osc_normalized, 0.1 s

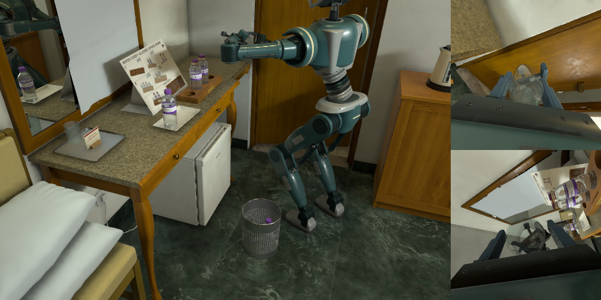R 528 103 996, 29 92 26, -13 31 -94, 85. L 510 131 1009, 52 -82 -25, -35 -46 82, 57. Base. Camera -1047 1557 1580, 66 -54 -53, -64 -77 0

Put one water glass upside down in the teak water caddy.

[0.023, -0.053, -0.022, 0.000, 0.000, 0.000, -0.55, -0.004, 0.041, 0.006, 0.019, 0.014, 0.000, 0.17, 0.000, 0.000, 0.000]
